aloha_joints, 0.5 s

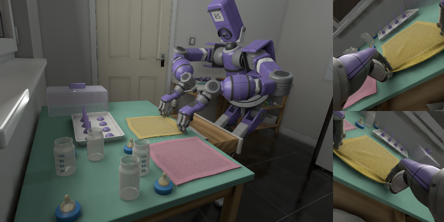R joints 122 -1 -116 80 -132 66 -77, 590 101 798, 10 0 -99, 99 -4 10, 2, tips 16 43 121, 20 60 125, 4 60 125, -13 55 122. L joints 90 61 -73 99 41 -50 51, 600 293 798, 10 0 -100, -100 -1 -10, 1, tips 17 -43 122, 22 -61 126, 4 -58 125, -12 -54 122. Torso joints 355. Base. Camera 1076 985 1142, -46 -84 -30, -89 46 7
[1.575, 1.068, -1.277, 1.722, 0.723, -0.870, 0.898, 0.01, 0.017, -0.043, 0.122, 0.022, -0.061, 0.126, 0.004, -0.058, 0.125, -0.012, -0.054, 0.122, 2.123, -0.016, -2.027, 1.395, -2.312, 1.150, -1.344, 0.02, 0.016, 0.043, 0.121, 0.020, 0.060, 0.125, 0.004, 0.060, 0.125, -0.013, 0.055, 0.122, 0.355, 0.000, 0.000, 0.000]

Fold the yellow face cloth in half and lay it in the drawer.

[1.681, 1.075, -1.286, 1.738, 0.853, -0.973, 0.825, 0.00, 0.019, -0.066, 0.110, 0.020, -0.041, 0.118, 0.005, -0.048, 0.121, -0.012, -0.053, 0.122, 2.190, 0.012, -1.972, 1.402, -2.186, 1.150, -1.471, 0.00, 0.019, 0.064, 0.111, 0.020, 0.043, 0.118, 0.005, 0.052, 0.122, -0.013, 0.055, 0.122, 0.356, 0.000, 0.000, 0.000]
